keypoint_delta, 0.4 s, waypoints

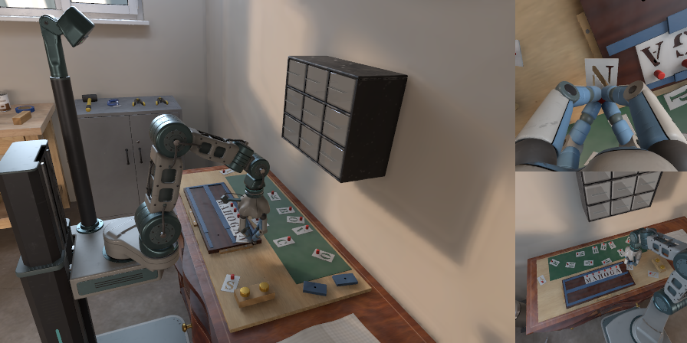R 13 696 958, 0 100 0, 72 0 69, 7, tips 0 -11 158, 12 0 158, 0 14 158, -13 0 157. Base. Camera 775, 2 43 90, 100 -4 0

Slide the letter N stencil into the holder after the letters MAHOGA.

R497508545509500502487500502t500508496i487500493m500488494r510500495
